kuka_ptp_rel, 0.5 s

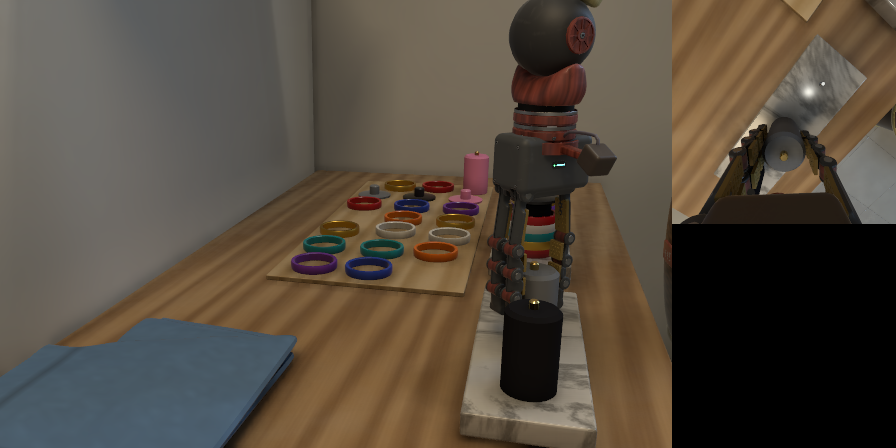R joints -36 16 41 99 -1 23 92, 424 284 84, 1 0 -100, -82 -57 0, 52. Torso joints 314. Base. Camera 505 1030 372, 17 -95 -27, -98 -18 -1

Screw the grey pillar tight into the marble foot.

PTP_REL {A1 -0.17, A2 -0.05, A3 0.02, A4 0.23, A5 -0.73, A6 -0.57, A7 48.96}
GRIP(44.8)
